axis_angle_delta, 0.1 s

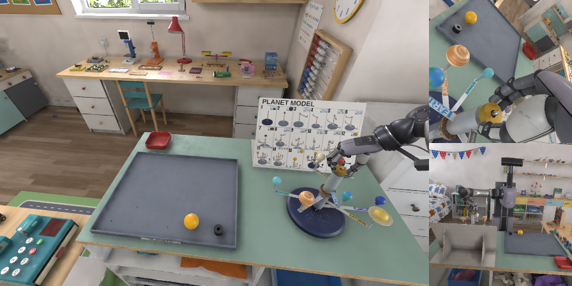R 436 -417 1033, 0 0 -100, 47 88 0, 23, tips 13 21 105, 20 56 105, 6 57 105, -9 35 48. Base. Head -8 41. Camera 134 -15 1439, 75 -10 -66, -14 -99 0

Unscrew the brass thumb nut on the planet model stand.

position: -0.1 0.0 0.0; rotation: 0.00 0.00 -1.00 30.0; gripper: 2.7; thumb: 0.0 -0.1 0.0; index: 0.0 0.3 0.0; middle: 0.0 0.4 0.0; ring: 0.0 -0.1 0.1
base: 0.0 0.0 0.0
